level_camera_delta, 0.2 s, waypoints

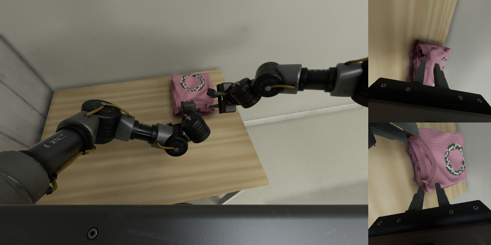R 128 588 474, -32 81 49, -10 -55 83, 30. L 1 601 444, -18 58 80, -6 -81 58, 22. Base. Head 0 58. Camera 697, 0 85 53, 100 0 0

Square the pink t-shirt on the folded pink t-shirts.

R505491491504499502500 L499491487497505496500 B500500500
